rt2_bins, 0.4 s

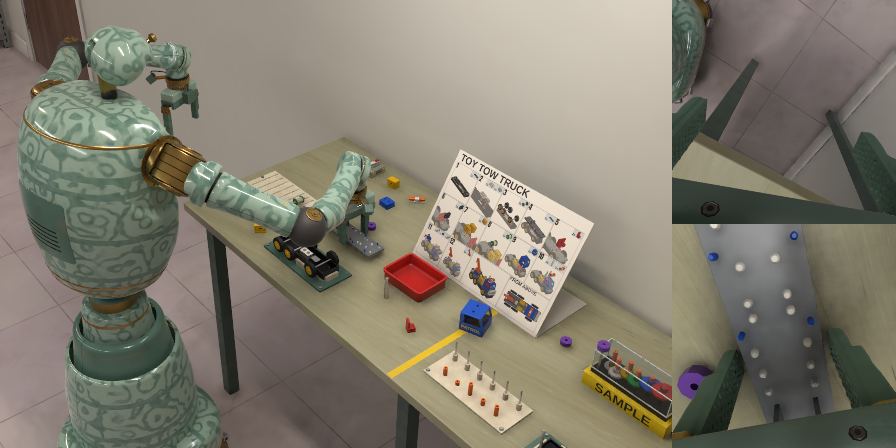R 516 -389 24, 0 -1 -100, -98 18 0, 64. L 479 243 151, 0 0 -100, 98 19 0, 110. Base. Camera -928 -1592 1410, 61 54 -58, 66 -75 0

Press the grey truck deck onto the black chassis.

0 128 127 127 128 128 128 200 128 128 128 128 128 128 0 128 128 128
